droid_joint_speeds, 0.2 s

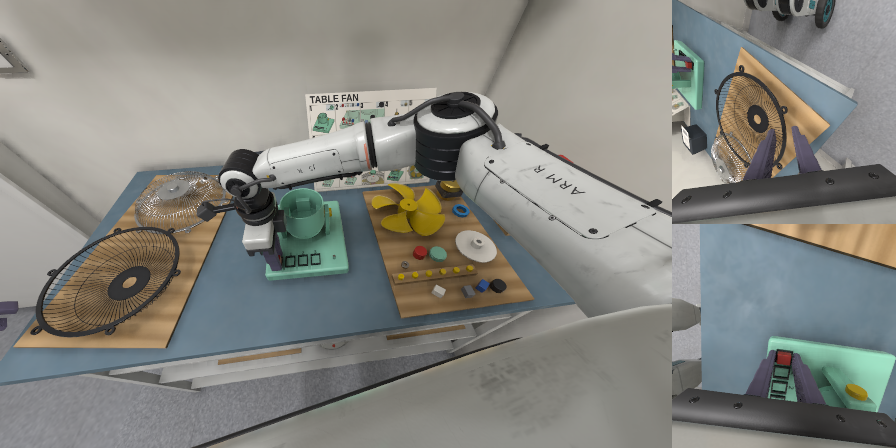R joints 90 1 -106 75 -86 75 -8, 465 43 51, 0 0 -100, 99 -17 0, 31. L joints 103 81 -123 61 136 -72 -3, 446 549 99, 27 -47 -84, -41 73 -54, 29. Torso joints 387. Base. Head -15 50. Camera 144 -21 532, 62 -17 -76, -27 -96 0

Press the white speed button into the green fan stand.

[0.11, 0.09, 0.06, 0.16, 0.05, 0.07, 0.05, 0.71, 0.01, 0.01, 0.00, 0.01, -0.01, 0.00, 0.01, 0.77, 0.000, 0.000, 0.000, 0.00, 0.00, 0.00]
